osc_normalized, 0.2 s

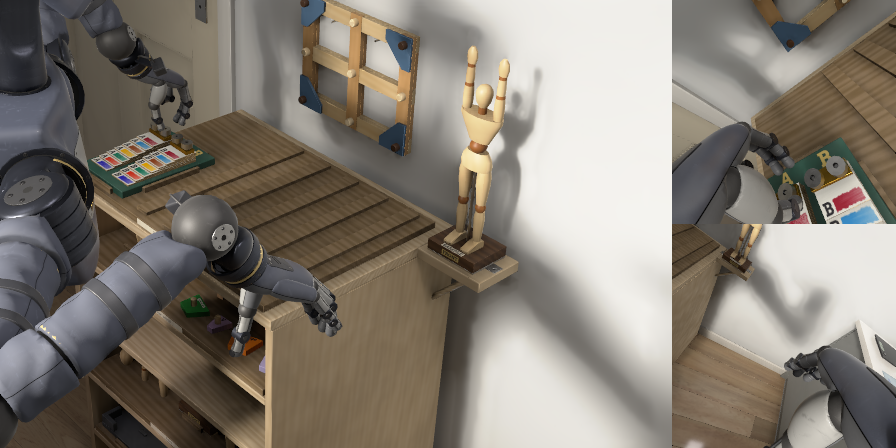R 341 -360 257, 0 0 -100, 94 34 0, 96, tips 15 -12 123, 21 106 124, 4 106 125, -13 107 122, -28 104 102. L 297 562 98, 0 -1 -100, -84 -54 0, 30, tips 15 -24 124, 24 -69 126, 6 -70 125, -10 -40 66, -22 -39 59. Base. Camera 126 -1454 1109, 21 82 -53, 97 -23 4

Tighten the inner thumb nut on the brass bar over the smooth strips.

[0.000, 0.000, 0.000, 0.000, 0.000, 0.000, -1.00, 0.000, 0.000, 0.000, 0.000, 0.000, 0.000, 0.000, 0.000, 0.000, 0.000, 0.000, 0.000, 0.000, 0.000, 0.000, 0.023, -0.046, -0.003, 0.003, 0.012, 0.411, 0.37, 0.000, 0.000, 0.000, 0.000, 0.000, 0.000, 0.000, 0.000, 0.000, 0.000, 0.000, 0.000, 0.000, 0.000, 0.000, 0.000, 0.000, 0.000]
